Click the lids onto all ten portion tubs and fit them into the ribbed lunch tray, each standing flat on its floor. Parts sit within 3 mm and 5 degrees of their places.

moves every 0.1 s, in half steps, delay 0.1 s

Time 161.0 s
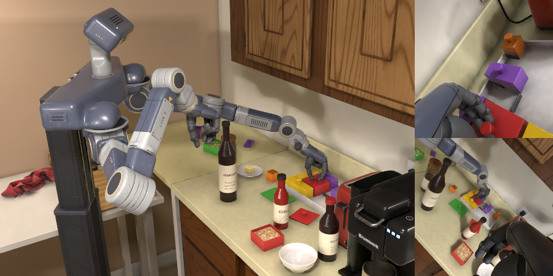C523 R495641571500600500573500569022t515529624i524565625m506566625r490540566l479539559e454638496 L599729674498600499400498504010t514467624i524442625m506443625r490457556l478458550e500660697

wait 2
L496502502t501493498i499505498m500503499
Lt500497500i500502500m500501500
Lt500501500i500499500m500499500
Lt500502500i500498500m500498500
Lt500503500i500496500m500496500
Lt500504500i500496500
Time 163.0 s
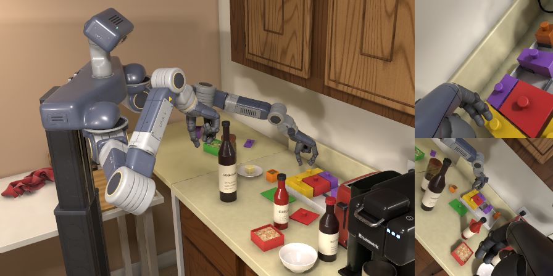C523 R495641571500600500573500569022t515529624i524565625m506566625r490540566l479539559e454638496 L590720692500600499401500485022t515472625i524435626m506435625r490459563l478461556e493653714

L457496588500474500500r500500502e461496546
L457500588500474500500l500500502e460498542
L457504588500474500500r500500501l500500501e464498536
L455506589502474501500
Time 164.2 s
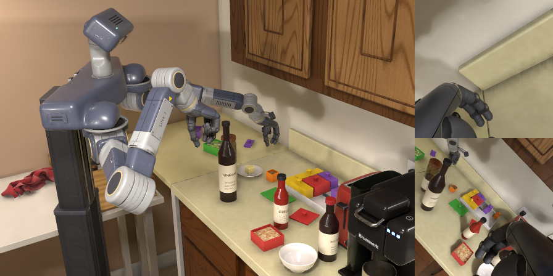C523 R495641571500600500573500569022t515529624i524565625m506566625r490540566l479539559e454638496 L562723752500600499427500431022t515472625i524435626m506435625r490460566l479461559e466653737

L459506588500474500500e485500506
L458506586501474498500e488504506
L458506586503472500500e493506502
L458506586502472501500e501506498
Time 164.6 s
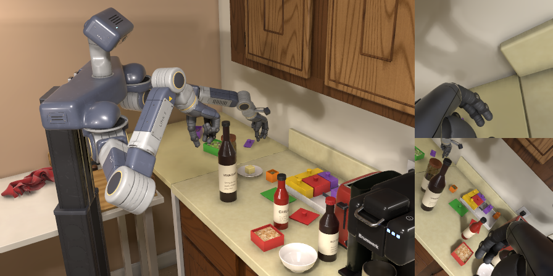C523 R495641571500600500573500569022t515529624i524565625m506566625r490540566l479539559e454638496 L553725772500600500443500418022t515472625i524435626m506435625r490460566l479461559e462654739

L460508583500474500500e505504497
L464508571501478498500
L470508558501482498500
L478510541502486501500
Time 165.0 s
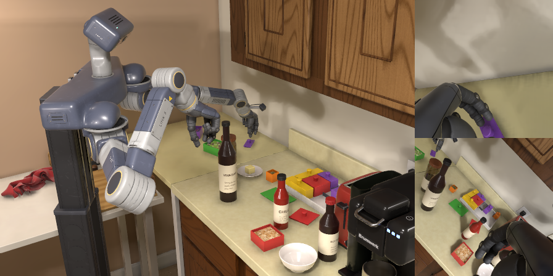C523 R495641571500600500573500569022t515529624i524565625m506566625r490540566l479539559e454638496 L545727789501600500459500409022t515472625i524435626m506435625r490460566l479461559e462655739

L486510525502492501500
L494506511
hold
hold
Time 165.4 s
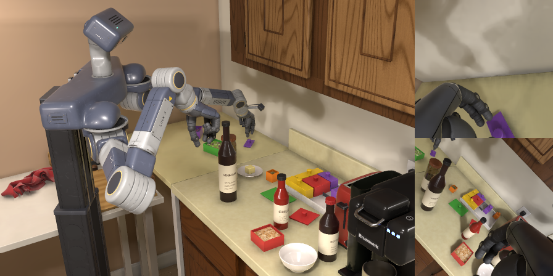C523 R495641571500600500573500569022t515529624i524565625m506566625r490540566l479539559e454638496 L543730794500600500464500407022t515472625i524435626m506435625r490460566l479461559e464657737

hold
hold
L497496498500498500500
L500496497
L500496497
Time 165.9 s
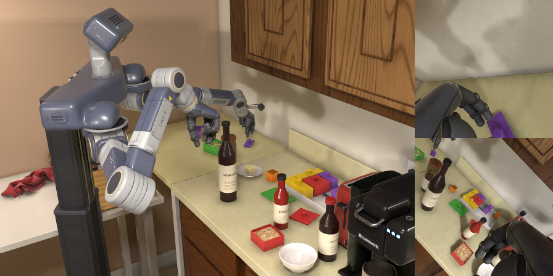C523 R495641571500600500573500569022t515529624i524565625m506566625r490540566l479539559e454638496 L543729794500600500464500407022t515472625i524435626m506435625r490460566l479461559e464657737

hold
hold
L495510496t500503500i500497500m500497500
L494522498
L494528498m500497500
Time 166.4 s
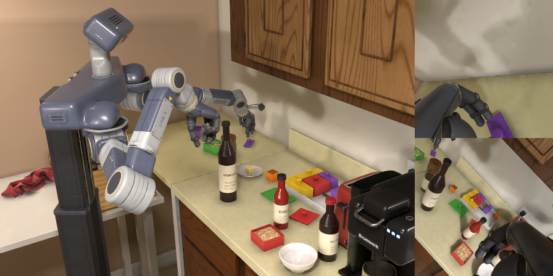C523 R495641571500600500573500569022t515529624i524565625m506566625r490540566l479539559e454638496 L543730794500600500464500407023t515472625i524434626m506434625r490460566l479461559e464657737

L497528498
L497522498
L498514499
hold
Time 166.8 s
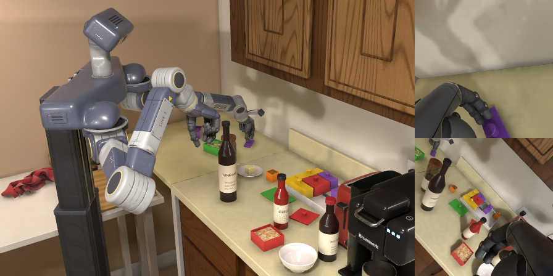C523 R495641571500600500573500569022t515529624i524565625m506566625r490540566l479539559e454638496 L543736794500600500465500407028t515474625i524432626m506432626r490460566l479461559e465661735

L497502498
hold
hold
L498498499
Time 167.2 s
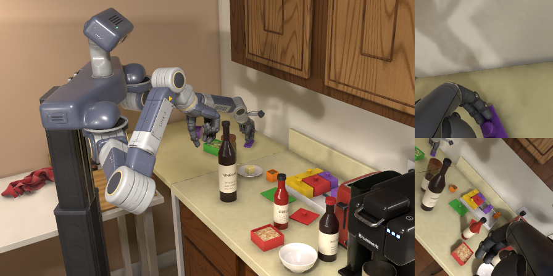C523 R495641571500600500573500569022t515529624i524565625m506566625r490540566l479539559e454638496 L543738794500600500464500407028t515474625i524432626m506431626r490460566l479461559e466661735

hold
hold
Lt500494500i500505500m500505500
Lt500493500i500506500
Li500506500m500506500
